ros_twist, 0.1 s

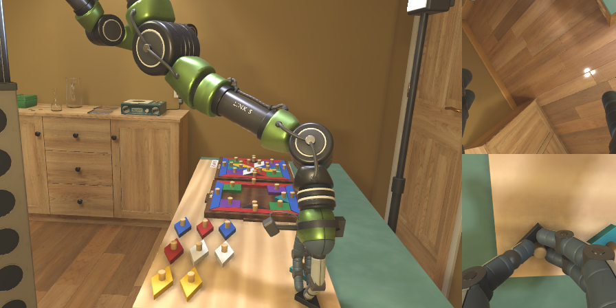R 177 -735 41, 7 9 -99, 64 76 11, 5, tips 0 -13 145, 12 6 146, -12 12 147. L 727 220 256, 48 0 -88, -88 0 -48, 126, tips 0 75 145, 12 -74 147, -12 -74 147. Base. Camera -350 -1049 427, 70 67 -25, 70 -71 4

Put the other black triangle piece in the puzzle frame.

right_twist: {linear: {x: 0.000, y: 0.000, z: 0.000}, angular: {x: 0.00, y: 0.00, z: 0.00}}
right_gripper: {position: 0.000}
right_thumb: {thumb_x: 0.000, thumb_y: 0.010, thumb_z: -0.010}
right_index: {index_x: 0.000, index_y: 0.000, index_z: 0.000}
right_middle: {middle_x: 0.000, middle_y: -0.001, middle_z: -0.011}
left_twist: {linear: {x: 0.000, y: 0.000, z: 0.000}, angular: {x: 0.00, y: 0.00, z: 0.00}}
left_gripper: {position: 0.126}
left_thumb: {thumb_x: 0.000, thumb_y: 0.000, thumb_z: 0.000}
left_index: {index_x: 0.000, index_y: 0.000, index_z: 0.000}
left_middle: {middle_x: 0.000, middle_y: 0.000, middle_z: 0.000}
cmd_vel: {linear: {x: 0.000, y: 0.000}, angular: {z: 0.00}}
